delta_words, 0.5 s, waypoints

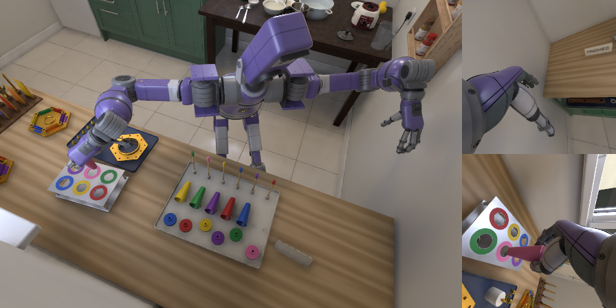R -486 749 479, -54 74 41, -53 7 -84, 33, tips 16 23 124, 24 72 125, 7 72 125, -10 43 56. L 601 644 531, 0 100 0, -15 0 99, 96, tips 15 12 123, 21 -106 124, 4 -106 125, -13 -107 122. Base. Camera 944, 4 83 56, 100 -5 0

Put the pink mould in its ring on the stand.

R left 17 down 10 away 4 tipnear 2 cw 5 tipleft 5 close 15t500511497i499494499m500494498r500500500 L right 0 B500500500
